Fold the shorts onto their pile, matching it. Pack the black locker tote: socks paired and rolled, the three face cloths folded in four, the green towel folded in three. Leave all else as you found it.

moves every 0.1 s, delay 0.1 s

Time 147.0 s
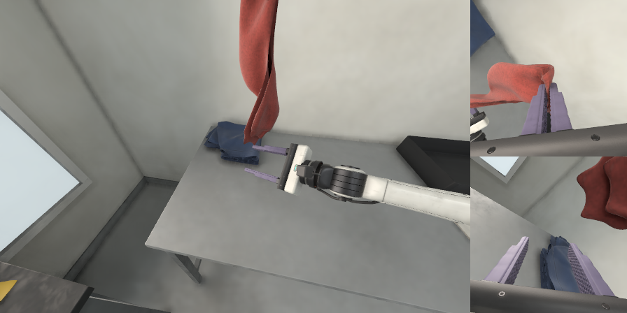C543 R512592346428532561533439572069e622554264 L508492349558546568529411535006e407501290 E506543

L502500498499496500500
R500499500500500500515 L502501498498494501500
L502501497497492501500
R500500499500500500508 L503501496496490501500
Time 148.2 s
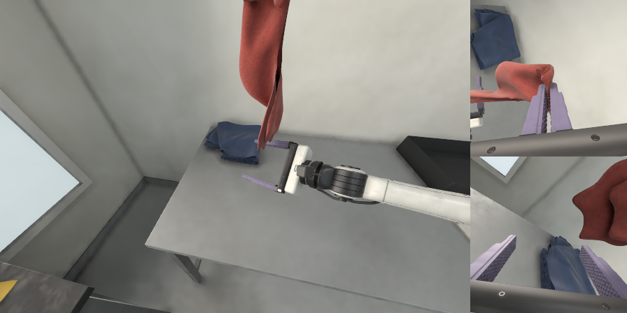C543 R512592346428532561533439572111e622554263 L512494344520556581513417554006e428485286 E506543

L503502496501488500500
L503502497501489500500
R500500500 L503501497501491500500
L502501497501493500500
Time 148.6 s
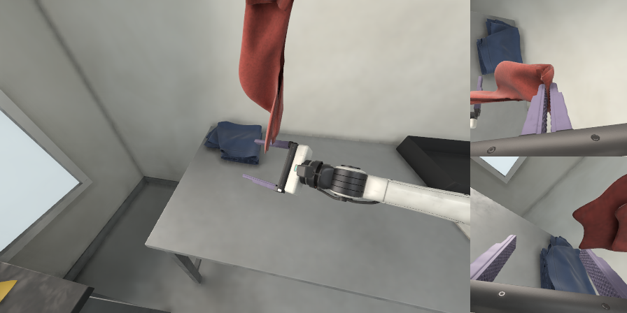C543 R512592346428532561533439572111e622554264 L514495342506555583504416555006e437481283 E506543

L501501498501495500500
L501501499501497500500
hold
hold
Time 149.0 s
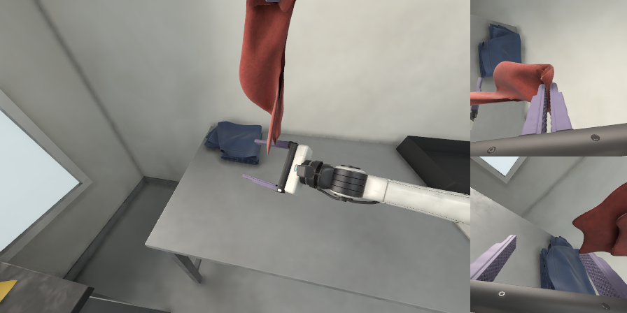C543 R512592346428532561533439572111e622554264 L514496341500554584500416554006e442480282 E506543

hold
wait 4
R500501502500501499500
R500502505499503498500
R500504508499506497500
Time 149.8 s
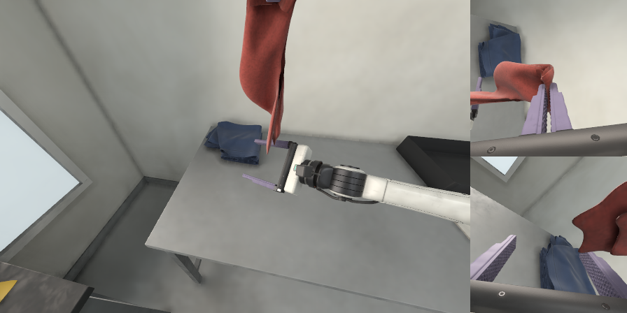C543 R512593347429534562534439572111e621554264 L514496341500554584500416554006e442480282 E506543

R501505510499508495500
R502505512498510493500
R504505512497512493500e487508512
R505505511496514493500e487513511
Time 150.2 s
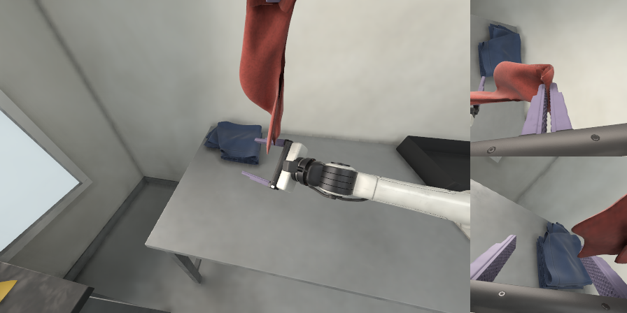C543 R513595352443542571538438568111e617557268 L514496341500554584500416554006e442480282 E506543

R508504509496515492500e486513511
R511503506496515492500e485512511
R513502503496515493500e485511510
R514501500496514494500e486512508
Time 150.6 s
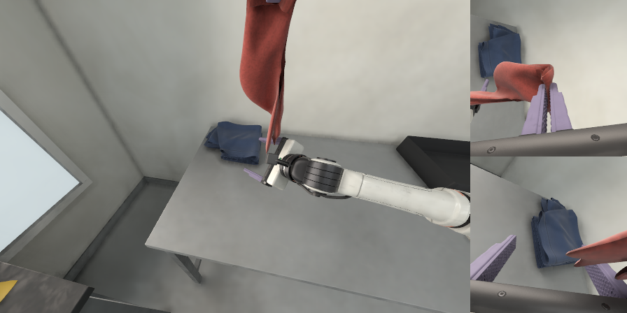C543 R518596355465552578546437563111e611562273 L514496341500554584500416554006e442480282 E506543

R513500498496512494500e487511507
R512501497496511495500e488508507
R509500497497508496500e490505506
R506500497498505498500e494503503
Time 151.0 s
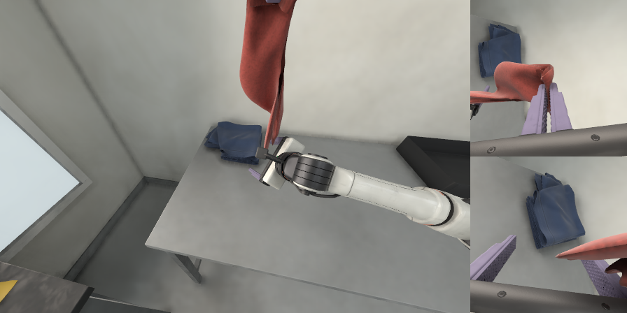C543 R523596354481558579551437558111e606566276 L514496341500554584500416554006e442480282 E506543

R503500498499503499500e497502502
hold
hold
hold
hold
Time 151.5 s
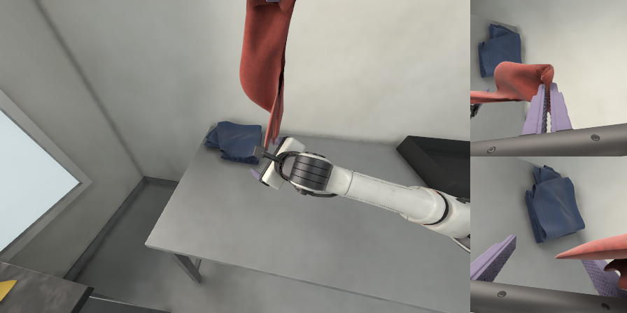C543 R524596353484559579552437558111e605566276 L514495341500554584500416554006e442480282 E506543

hold
L500502500
L500505500
L499509500
L500513500
L500516500e500510511
